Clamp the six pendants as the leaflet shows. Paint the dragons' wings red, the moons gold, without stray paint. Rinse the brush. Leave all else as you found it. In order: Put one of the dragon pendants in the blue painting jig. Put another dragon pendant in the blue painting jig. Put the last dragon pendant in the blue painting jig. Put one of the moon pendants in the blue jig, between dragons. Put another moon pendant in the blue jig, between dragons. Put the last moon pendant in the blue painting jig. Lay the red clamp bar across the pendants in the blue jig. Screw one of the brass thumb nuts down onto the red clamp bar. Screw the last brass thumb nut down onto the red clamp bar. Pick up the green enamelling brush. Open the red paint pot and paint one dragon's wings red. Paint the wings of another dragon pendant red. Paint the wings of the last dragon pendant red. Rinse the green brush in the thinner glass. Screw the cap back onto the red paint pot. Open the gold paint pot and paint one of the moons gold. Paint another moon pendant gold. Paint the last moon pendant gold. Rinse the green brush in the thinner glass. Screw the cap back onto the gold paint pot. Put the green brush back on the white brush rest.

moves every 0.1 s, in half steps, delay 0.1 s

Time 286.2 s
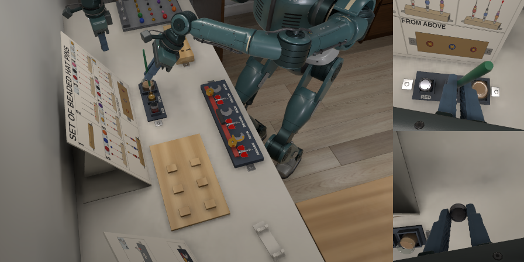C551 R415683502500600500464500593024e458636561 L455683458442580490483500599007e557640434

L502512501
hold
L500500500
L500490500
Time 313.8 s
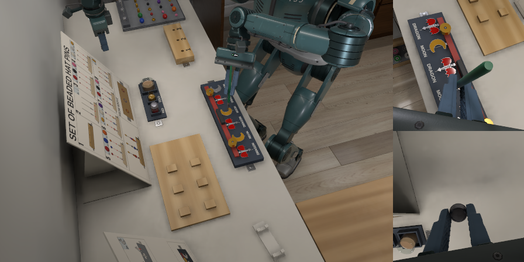C551 R415683502500600500464500593024e458637561 L519683438483580443404500529007e582626419

L500478500
L495458503500502500500
L468458509500516500500
L436472518500530500500
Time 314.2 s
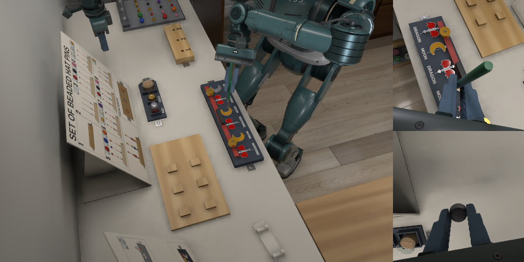C551 R415683502500600500464500593024e458637561 L519679438482580443405500530007e583624419

L411486525500542500500
L398496531500550500500
L394500532500554500500
L393500534499554502500
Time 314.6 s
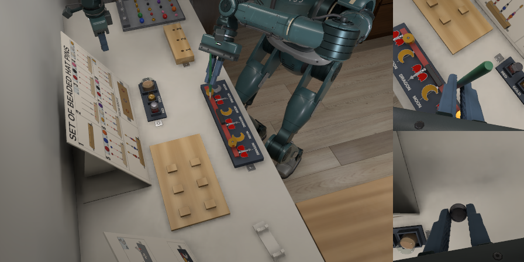C551 R415683502500600500464500593024e458637561 L502675443468580450416500555007e577624423

L393500534499554502500
L395502534499554502500
L395500534499554502500
L397500535502552501500
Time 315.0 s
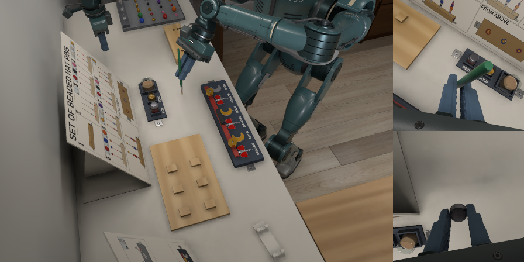C551 R415683502500600500464500593024e458637561 L479675450451580466444501583007e568629427

L399504535502552501500
L406510532499548502500
L442528519499530502500
L477544507499512502500
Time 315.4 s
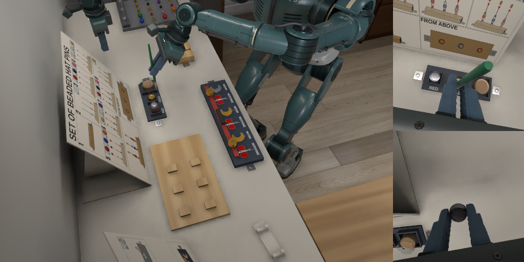C551 R414683502500600500464500593024e458637561 L458676457442581486477500597007e558635434

L496552501
L500546500
L501530503
hold
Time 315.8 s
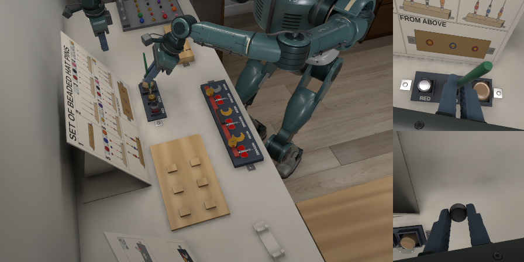C551 R415683502500600500464500593024e458637561 L455685458441580489482500598007e556641434

hold
L500498500
L500490500
L500482500
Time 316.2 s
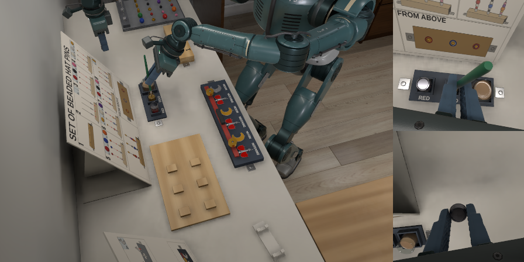C551 R415683502500600500464500593024e458637561 L455687458441580489482500598007e556641434

L500478500
L500478500
L500486500
hold
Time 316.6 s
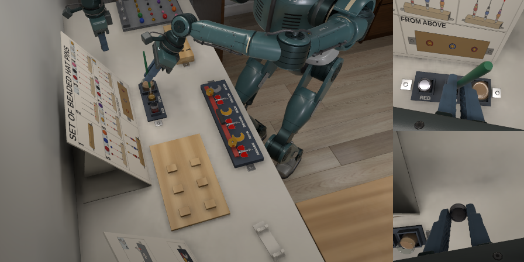C551 R415683502500600500464500593024e458637561 L455682458441580489482500598007e557640434

hold
hold
hold
hold
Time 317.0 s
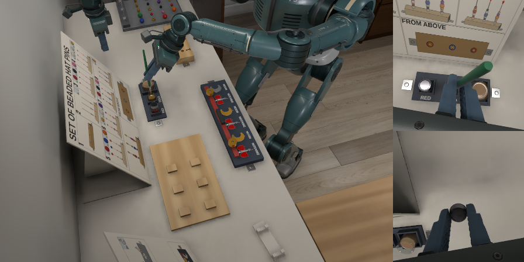C551 R415683502500600500464500593024e458637561 L455682458441580489482500598007e557639435

L503478499
L511458499500494500500
L545462504502474501500
L581482509500452500500
